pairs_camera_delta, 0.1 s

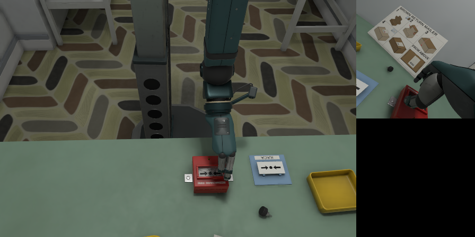R 117 118 688, 10 77 63, -7 64 -77, 28, tips 15 17 124, 15 77 126, 6 43 74. Base. Camera 701, 1 -60 -80

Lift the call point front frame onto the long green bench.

position x=-30 y=-18 z=+22 rotation rx=-1.0 ry=-6.0 rz=+2.0 grip=+1 thumb thumb_x=+0 thumb_y=+0 thumb_z=+0 index index_x=+0 index_y=+0 index_z=+0 middle middle_x=+0 middle_y=+0 middle_z=+0 | base forward=+0 left=+0 turn_left=+0.0
